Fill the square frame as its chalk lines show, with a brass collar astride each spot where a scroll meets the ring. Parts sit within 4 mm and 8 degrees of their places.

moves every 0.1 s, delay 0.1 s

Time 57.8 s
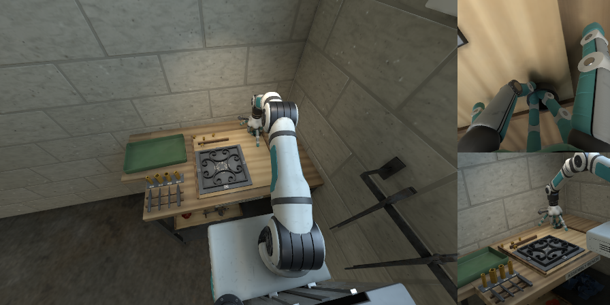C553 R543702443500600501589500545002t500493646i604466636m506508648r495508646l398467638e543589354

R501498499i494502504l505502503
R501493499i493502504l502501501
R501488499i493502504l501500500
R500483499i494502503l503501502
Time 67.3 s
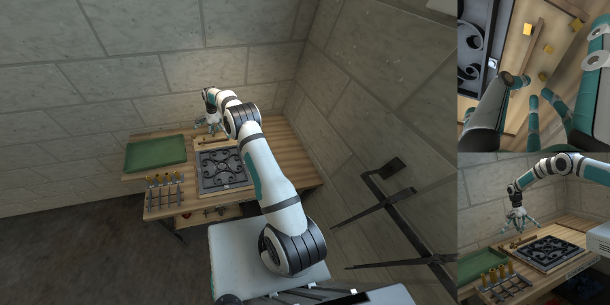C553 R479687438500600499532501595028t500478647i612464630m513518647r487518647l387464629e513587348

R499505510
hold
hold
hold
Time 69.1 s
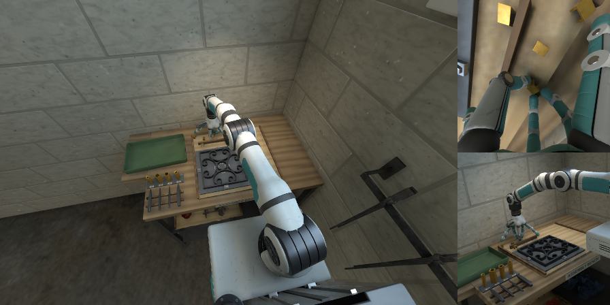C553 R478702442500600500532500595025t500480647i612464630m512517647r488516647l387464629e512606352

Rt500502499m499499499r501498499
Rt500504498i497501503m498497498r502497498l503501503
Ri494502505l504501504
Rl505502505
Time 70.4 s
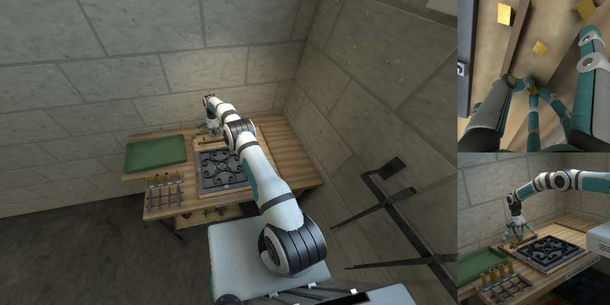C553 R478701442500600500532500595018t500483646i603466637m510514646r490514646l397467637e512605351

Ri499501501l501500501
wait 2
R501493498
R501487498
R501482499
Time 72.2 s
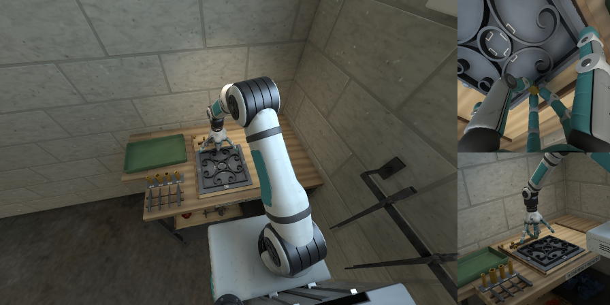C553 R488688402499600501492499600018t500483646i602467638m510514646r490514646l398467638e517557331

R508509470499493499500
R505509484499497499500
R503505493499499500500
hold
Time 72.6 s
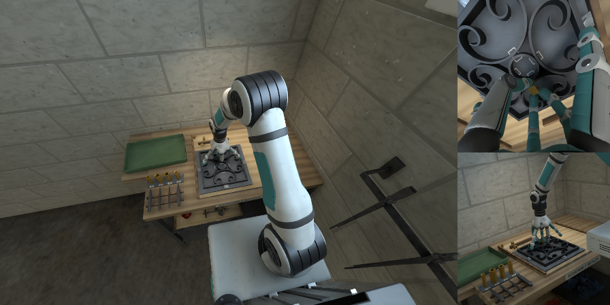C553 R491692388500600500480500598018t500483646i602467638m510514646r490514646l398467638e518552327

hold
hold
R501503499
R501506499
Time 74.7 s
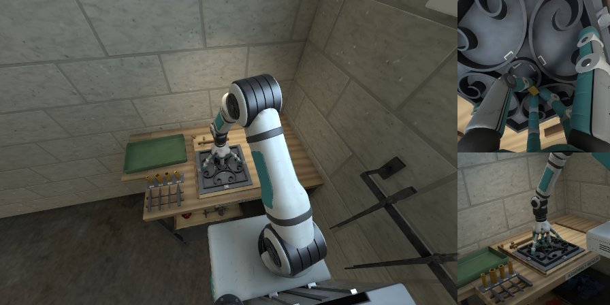C553 R491699388500600500481500598022t500482646i602467638m511516646r489515646l398467638e517556330

Rt500499500
R501496499t500498500i504499497l497499497
R501491499t500499500i507497494l493498494
R501487499i508497493l492497493
R501485501i507497494l493498494
R497482505501501500500l495499496
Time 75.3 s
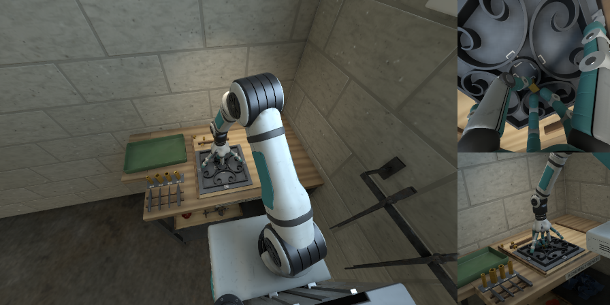C553 R491696388500600500481500598023t500481646i607465634m511516646r489516646l393465633e517554329

R490479512501503501500i503499498l497499498
R480481523501506501500
R472486533502508501500
R466492539502510502500
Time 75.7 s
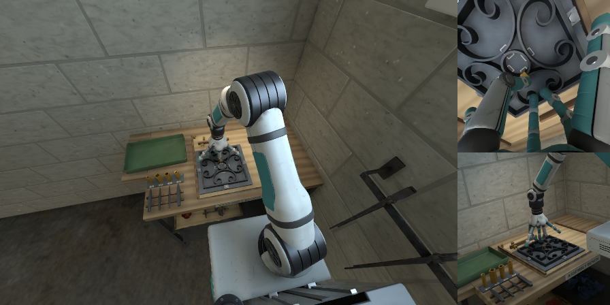C553 R485687396499600501487498599023t500481646i613463629m511516646r489516646l387463629e515555329

R464496541503511502500
R464498542503511502500
R464499542503511503500
R464499541503511503500
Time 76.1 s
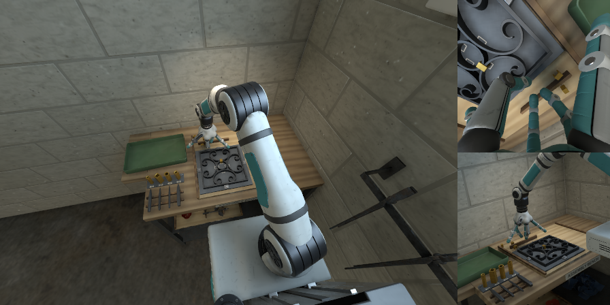C553 R472686411498600505501495600023t500481646i612463630m511516646r489516646l388463630e510564334

R465499541503510503500
R469499537503509502500
R472500532502507502500
R478502525502505502500l500500499
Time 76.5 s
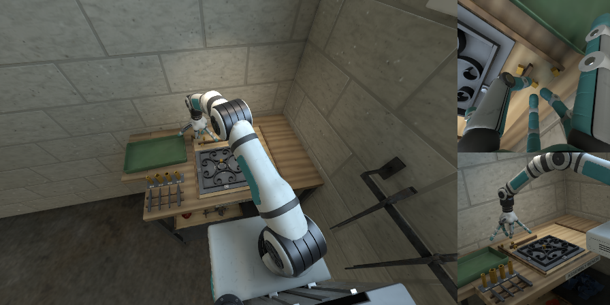C553 R455686430496600509518492598023t500481646i612463630m511516646r489516646l388463630e502587343

R485507518502504502500
R492506511l499500499
hold
R501499500l498499498
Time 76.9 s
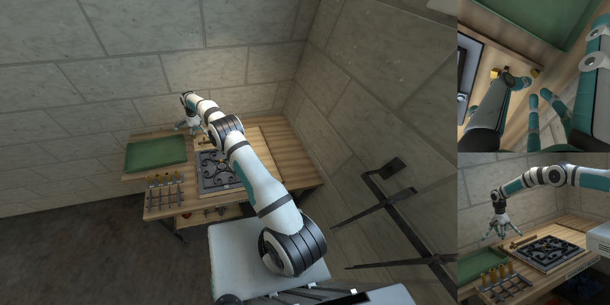C553 R449689437494599510523492597023t500481646i612463630m511516646r489516646l390464632e501598345

Rl496499496
hold
R501504499
R501511499
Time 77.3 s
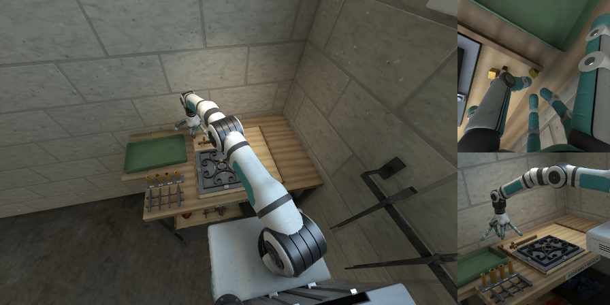C553 R449689438494599511522491597023t500481646i612463630m511516646r489516646l389464631e501599345

R502517499
R502519499
R502519499500501500500
R501516499
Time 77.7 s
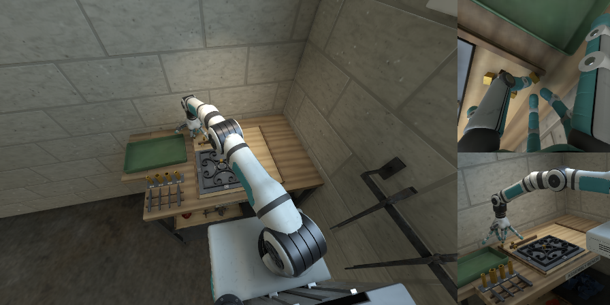C553 R449697438494599510523491597023t500481646i612463630m511516646r489516646l389464631e500605346

R501511499
hold
hold
hold
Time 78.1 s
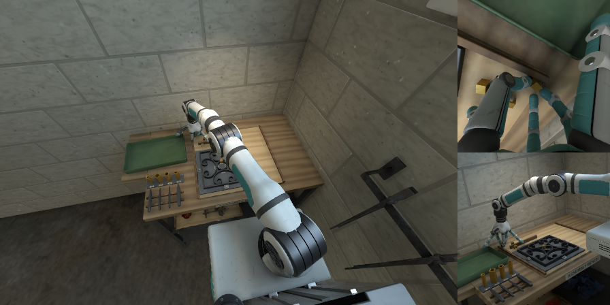C553 R449701438494599510523491597023t500481646i612463630m511516646r489516646l389464631e500607346

Rl498499498
Rt500503500m498497500r502497500
Rt500504500m498496500
Rt500501500m500499500r500499500
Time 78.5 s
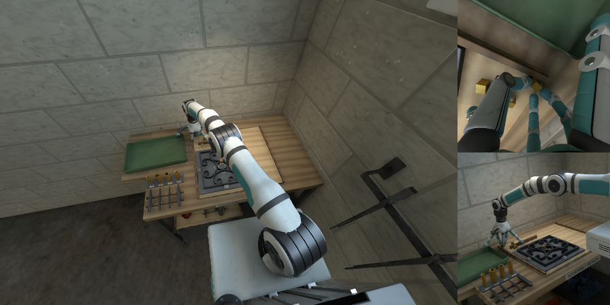C553 R449701438494599510523491597020t500482646i612463630m511515646r489515646l389464631e500607346

Rt500502499i499501501m499498499r501498499l501500500
Ri497501503l502501502
Rt500503499i496501503m498497499r502498499l503501502
Ri496501503l501500501
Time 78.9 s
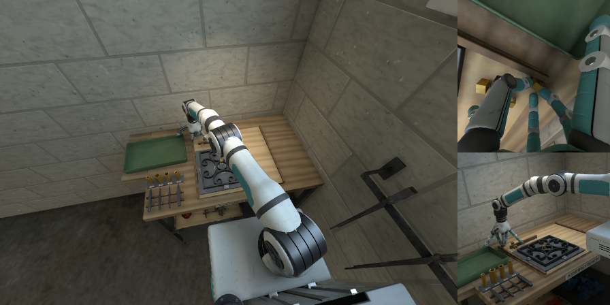C553 R449701438494599510523491597018t500483646i611464631m511514647r490513646l391465633e500607346

Ri496501503l501500501
Ri495502504m498497498l504501503
R502496498i495502504l502501501
R502490498
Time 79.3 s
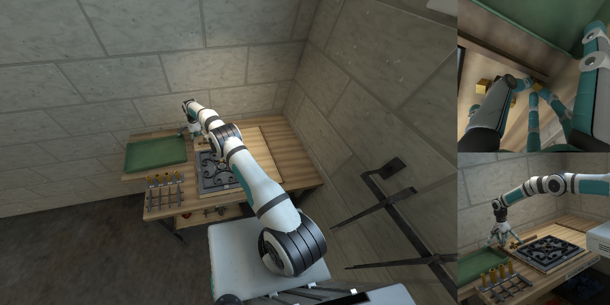C553 R449701438494599510523491597016t500484646i605466636m510514646r492512645l394465635e500607346

R501484499l503501502
R501481499
R505479494500499500500
R511478485499497500500
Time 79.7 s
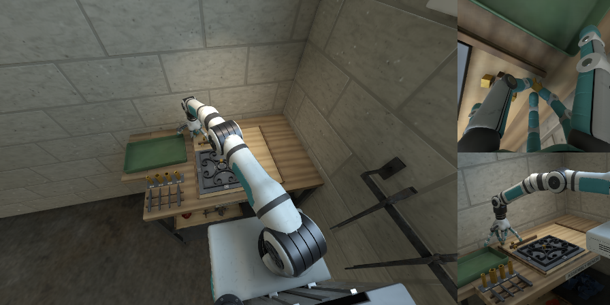C553 R449695438494599511523491597016t500484646i603467638m510514646r492512645l397466637e501600345

R518480477499496500500
R523487470500495499500
R527493465500495498500
R530496460499493498500
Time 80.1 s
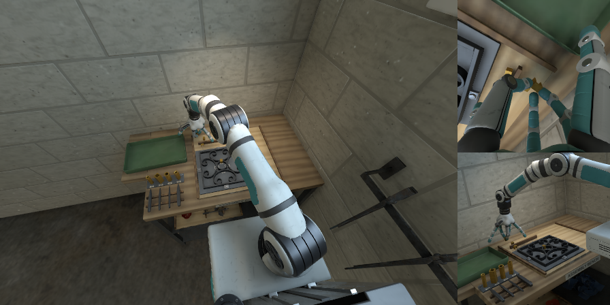C553 R455689429494599510518491598016t500484646i602467638m510514646r492512645l398467637e503583342

R533498456499492498500
R534499454499492498500
R534499453499492498500
R534500454499491498500
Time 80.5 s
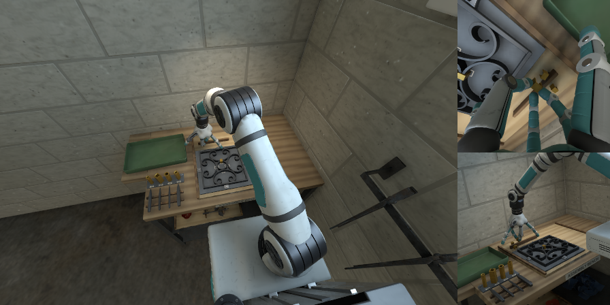C553 R470688409496600509505491599016t500484646i602467638m510514646r492512645l398467638e511560331

R535500454499491498500
R535500454498491498500
R534499455499492498500
R533500456499493498500
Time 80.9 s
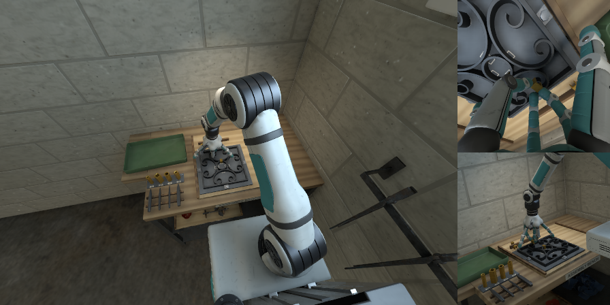C553 R482688392497600508493492599016t500484646i602467638m510514646r492512645l398467638e515551325

R531501459499494499500
R523506469499496499500
R515510481499498499500
R507508492
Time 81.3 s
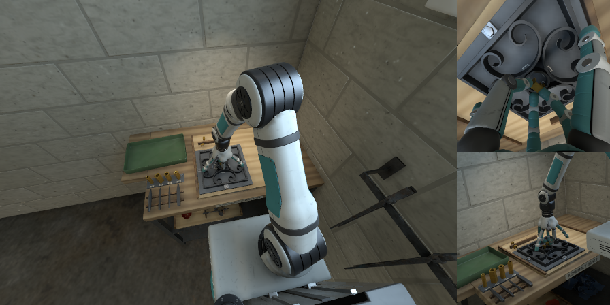C553 R495690375498600507484493598016t500484646i602467638m510514646r492512645l398467638e520544318

hold
R501499499
hold
hold
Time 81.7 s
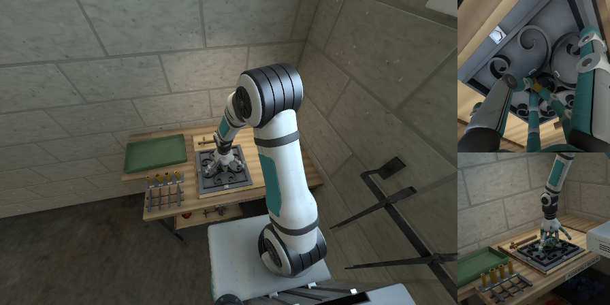C553 R496692374499600506484494598016t500484646i602467638m510514646r492512645l398467638e520544318

R501501499499503500500
R501502499498507500500
R501502499497509501500
R501502500497509501500
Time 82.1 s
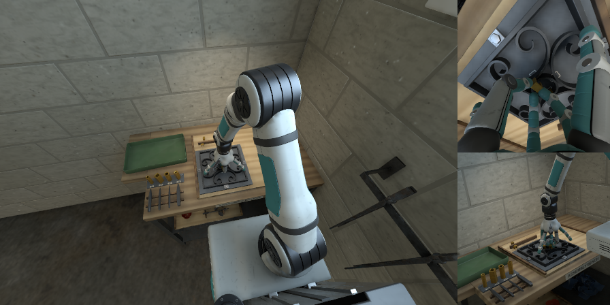C553 R496693374499600504490496599016t500484646i602467638m510514646r492512645l398467638e520545319

R501503500
R501504499499502500500
R501504499
R502504499
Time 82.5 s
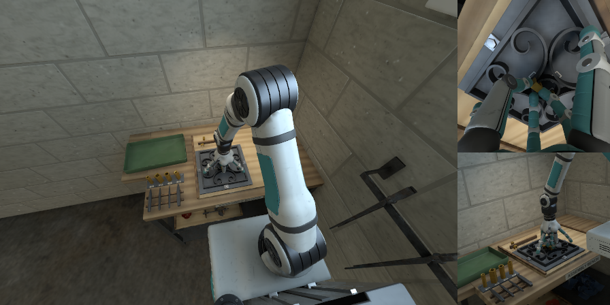C553 R496694374499600502497498600016t500484646i602467638m510514646r492512645l398467638e520546321

R502504499
R501503499t500503499m500498500l501500501
R501502500
hold
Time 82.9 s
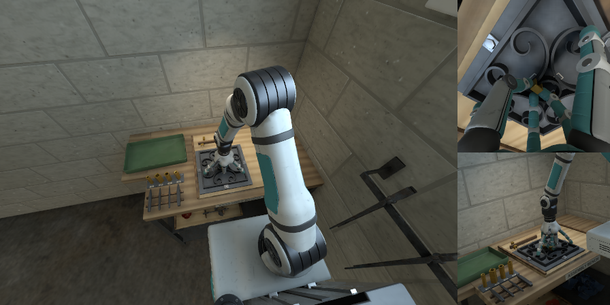C553 R496696374499600501497499600016t500484646i602467638m510515647r492512645l398467638e519548322

Rm499496499
R501499499
Rt500502499m499497499
Rt500501499m500499499
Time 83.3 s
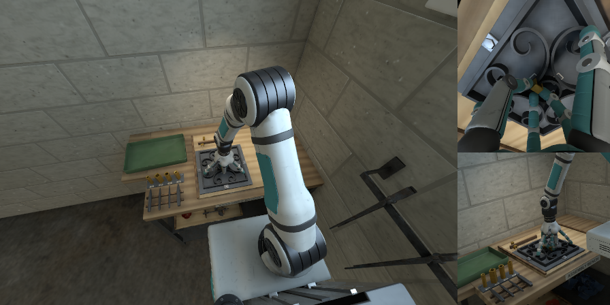C553 R496696374499600502497498600015t500484646i602467638m510514647r492512645l398467638e519548322

Rt500499500m500501500
Rm501501500r499501500
Rt500499500m501501500
Rt500499500m501501500r499502500
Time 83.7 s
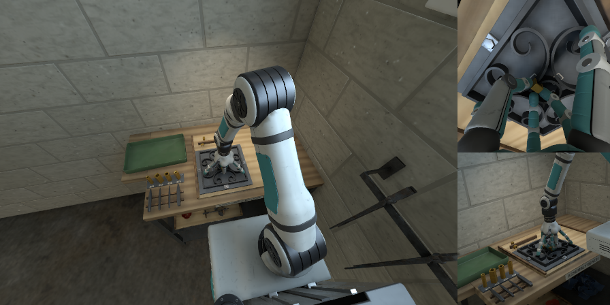C553 R496696374499600502497498600018t500483646i602467638m511516647r491512645l398467638e519548322

Rt500498500m502502500r498502500
Rt500497500i504499497m501501500r498502501l496499497
Ri506498495r498502501l493498495
Ri507498494r499502501l492498494
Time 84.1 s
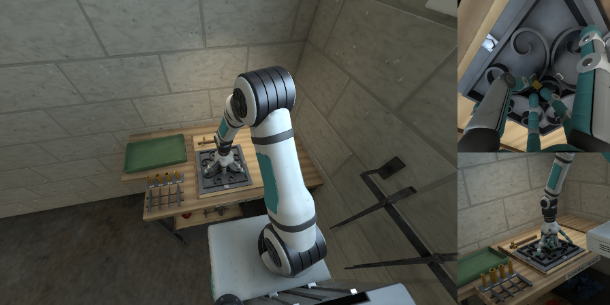C553 R496696374499600502497498600022t500481646i604466636m512517647r490514645l397466637e519548322

R501498499i505498496
R501495499r498503501
R501492499t500499500m501501499l499499499
R501488499i501500499l498499498
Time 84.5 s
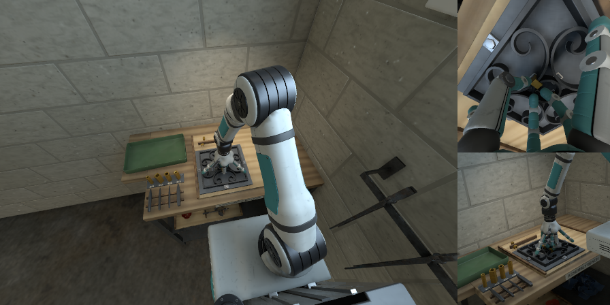C553 R496695374499600502497498600025t500480646i611464631m512517647r488516646l390464632e520547321

R500485501500502500500i502500498l498499498
R495483508500510500500i502499498l498499498
R488482517500518500500l497499498
R480486526500528501500
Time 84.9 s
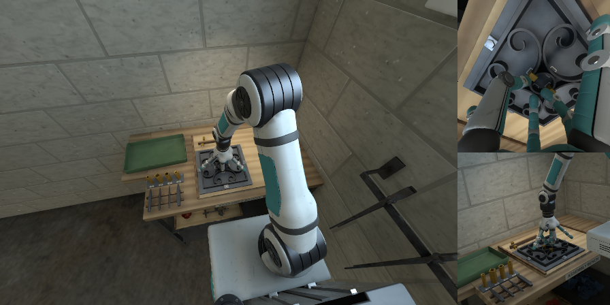C553 R493688378499600502511498599027t500479646i613463629m513518646r488517646l389464631e520545319

R475492532499535501500
R473496534499538501500
R475498533499539500500
R476499532500540500500
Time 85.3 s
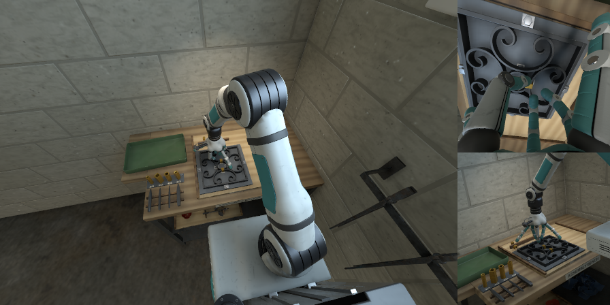C553 R482686391499600501561500579027t500479646i613463629m513518646r488517646l388463629e515552325

R476499531500540500500
R475499532500539501500
R475499533500539501500
R474499534500538500500
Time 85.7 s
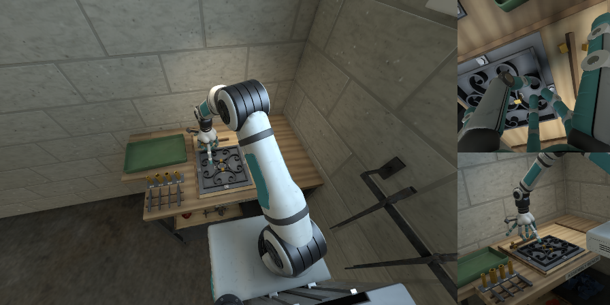C553 R473686404500600500592500540027t500479646i613463629m513518646r488517646l387463629e511559331

R474500533500536500500
R479505527501528500500
R486509519501519501500
R493506509501509501500
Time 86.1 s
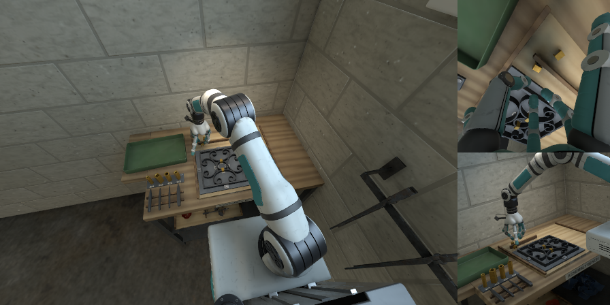C553 R463688417501600500600499494027t500479646i613463629m513518646r488517646l387463629e506573338

hold
hold
R502499499500500500500
hold
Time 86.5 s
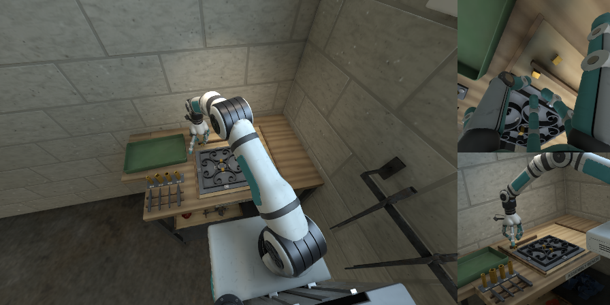C553 R461689418500600500599500489027t500479646i613463629m513518646r488517646l387463629e504577339

hold
R501507499
R501515499500499500500
R501519500
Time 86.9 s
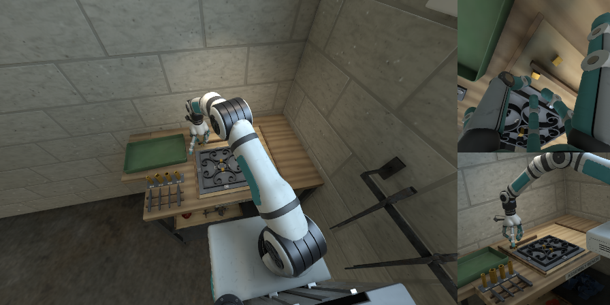C553 R461692418500600500599500489027t500479646i613463629m513518646r488517646l387463629e504579340

R501518500501499500500
R502518499
R502515499
R501509499
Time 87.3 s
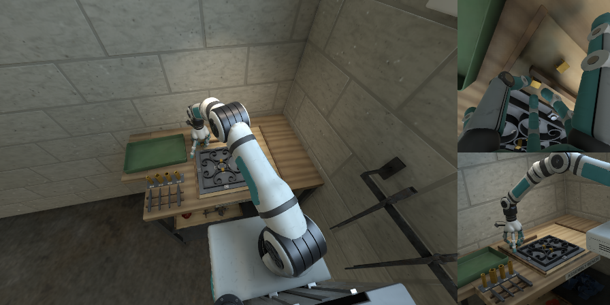C553 R462700418500600500600500490027t500479646i613463629m513518646r488517646l387463629e503584342

hold
R501498499
Rt500501500m500499500r501499500
Rt500504500m498496500r503496500
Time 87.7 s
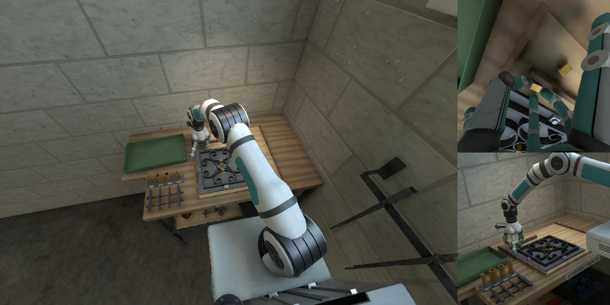C553 R461701419500600501600500490026t500479646i613463629m513518646r488517646l387463629e503584342

Rt500504500
Rt500504500m497496500r503496500
Rt500501500m499500500r501499500
Rt500503499i497501503m498498499r502498499l502501502
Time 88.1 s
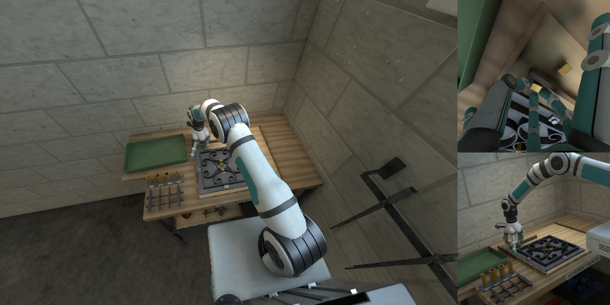C553 R461701418500600501600500490018t500483647i613463629m511514647r491513647l387463629e503584342

Ri495502505l504501503
Rt500503499m498497499r501498499l504502504
Rl504501504
Rl504501503
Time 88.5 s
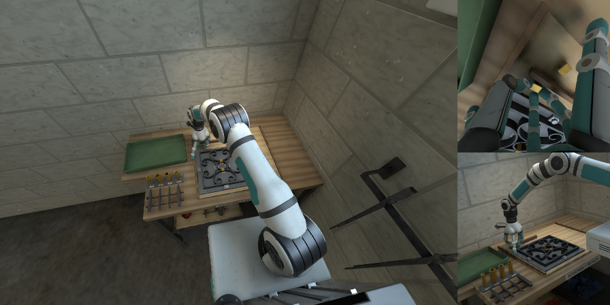C553 R461701418500600501600500490015t500484646i608465634m510514647r492511646l391465632e503584342

Rt500503499i499500501l506502505
R501498499r501499500l505502504
R501494499m499496498
R501488499
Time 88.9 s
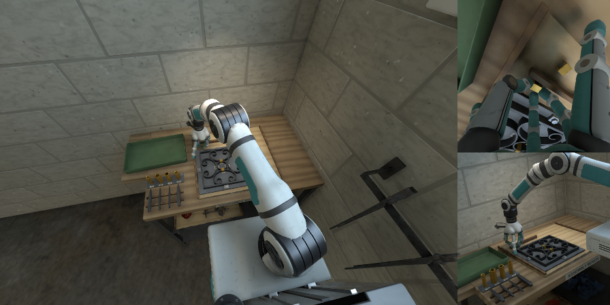C553 R461700418500600501600500490014t500485646i607465634m510515647r492511646l397466637e503583342

R501482499
R503480498
R509479492
R516479485499502500500
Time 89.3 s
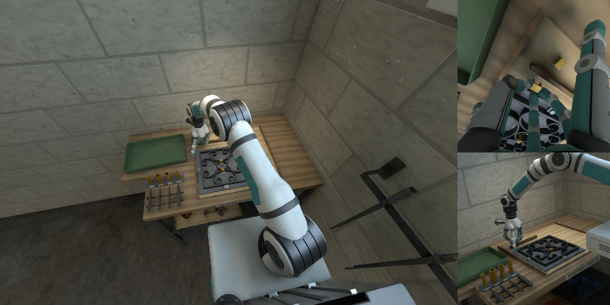C553 R462694418500600501600500490014t500485647i607465634m510514647r493510646l397467638e504580340

R527483475499504500500
R535489466500504500500
R540494461500505500500
R541498460500506500500
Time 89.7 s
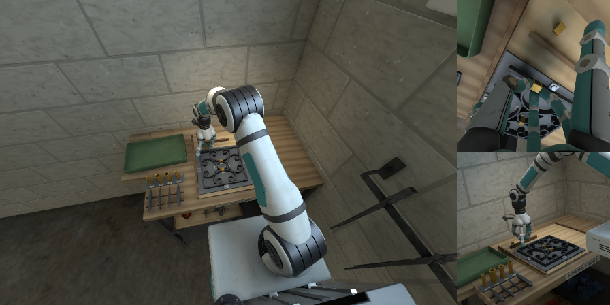C553 R474688406500600501599500485014t500485647i607465634m510514647r493510646l397467638e509565335

R541500461499506500500
R540499462499505500500
R539500462500504500500
R537502464500504500500
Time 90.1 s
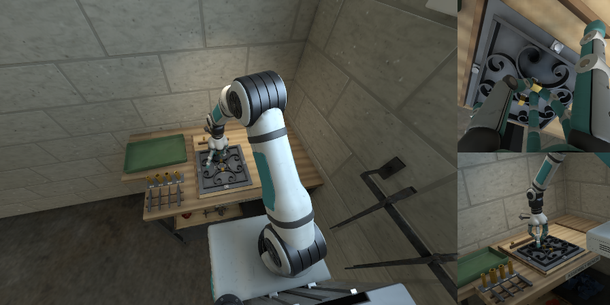C553 R492688388500600501597501476014t500485647i607465634m510514647r493510646l397467638e519550325

R527506474499503500500
R517510485
R508508493
hold
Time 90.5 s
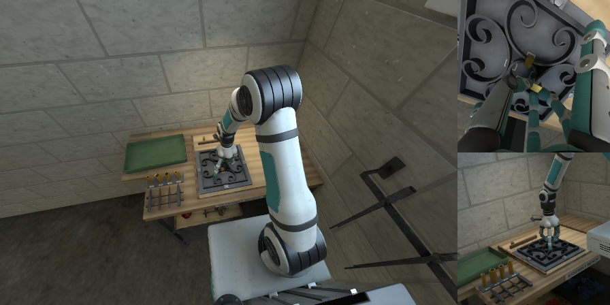C553 R500691381499600500596501474014t500485647i607465634m510514647r493510646l397467638e522547323

hold
hold
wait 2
R501499500
R500499500
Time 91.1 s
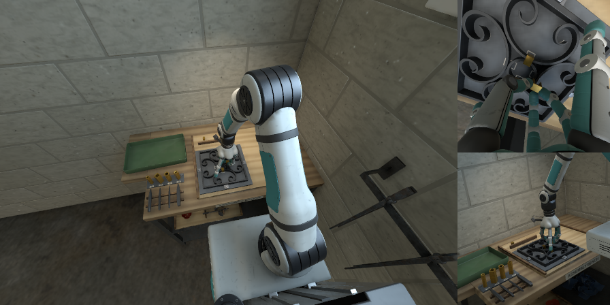C553 R500692381500600500597500474014t500485647i607465634m510514647r493510646l397467638e522547323

hold
hold
hold
R502503499500497500500
R501506499500493500500
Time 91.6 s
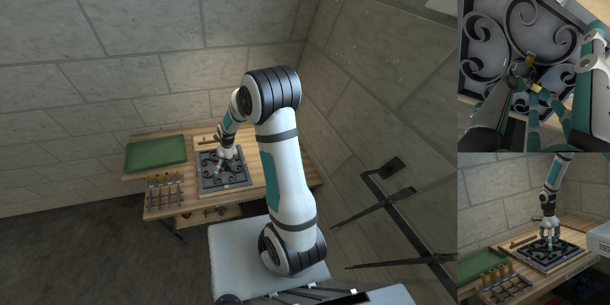C553 R500692381500600500597500474014t500485647i607465634m510514647r493510646l397467638e522548324

R501506500501494500500
R501504499
R501504498500500500500
R501503499
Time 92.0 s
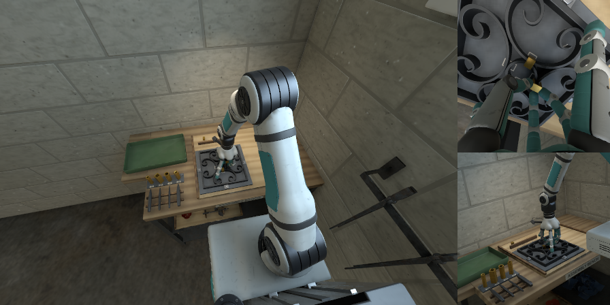C553 R500694381500600500598500481014t500485647i607465634m510514646r493510646l397467638e521549325

R501503500
R501503500
R501502499
hold
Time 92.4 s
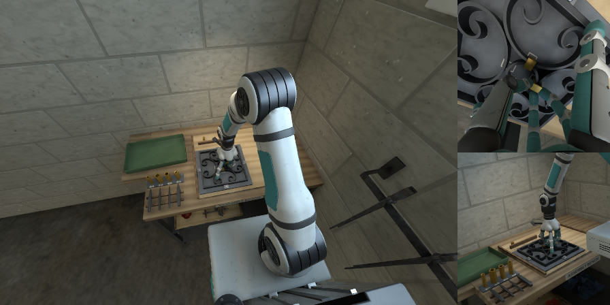C553 R500696381500600500598500480014t500485647i607465634m510514646r493510646l397467638e521550326

hold
hold
Rm498497499l501500500
Rt500501500m499499500
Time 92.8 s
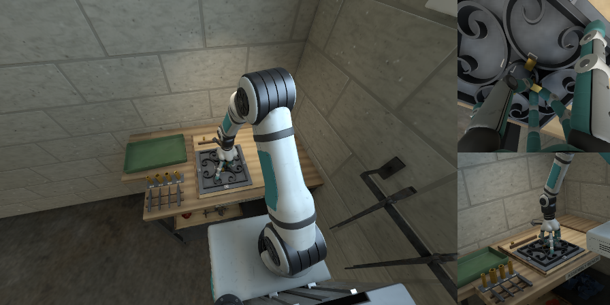C553 R500696381500600500598500480014t500485647i607465634m510514647r493510645l398467638e521550326

Rt500499500m501500500l499500500
Rm501500499r499501500
Rt500499499m501501499
Rt500499500r499502500l501500500
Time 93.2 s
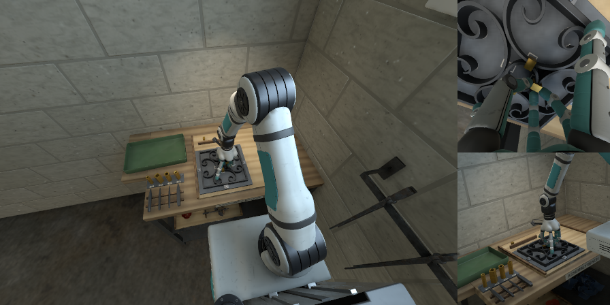C553 R500696381500600500598500480016t500483647i607465634m511515646r493510645l396467637e521550326

Rt500497500m502503500r497504500l499499499
Rm501502500l500500499
Ri501500499m500501500r497504501l498500499
R501495499t500499500i503499497l495499496
